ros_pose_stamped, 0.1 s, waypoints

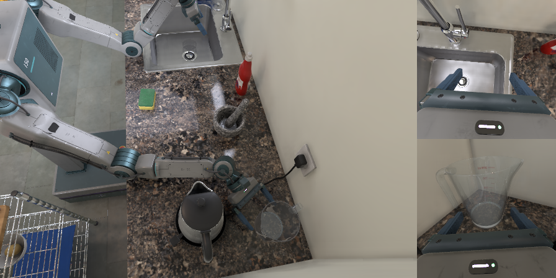R 846 -635 55, 51 -79 -35, -84 -54 0, 110. L 772 235 156, 48 0 -88, 0 -100 0, 110. Camera 604 -738 889, 12 45 -89, 98 -17 5
right_pose: {position: {x: 0.8459, y: -0.6348, z: 0.0546}, orientation: {x: 0.722, y: -0.392, z: 0.500, w: 0.272}}
right_gripper: {position: 0.1100}
left_pose: {position: {x: 0.7725, y: 0.2353, z: 0.1558}, orientation: {x: -0.968, y: 0.001, z: -0.249, w: 0.001}}
left_gripper: {position: 0.1100}

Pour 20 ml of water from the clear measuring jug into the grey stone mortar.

right_pose: {position: {x: 0.8368, y: -0.6190, z: 0.1227}, orientation: {x: 0.721, y: -0.393, z: 0.502, w: 0.273}}
left_pose: {position: {x: 0.7728, y: 0.2345, z: 0.1564}, orientation: {x: -0.968, y: 0.001, z: -0.250, w: 0.001}}
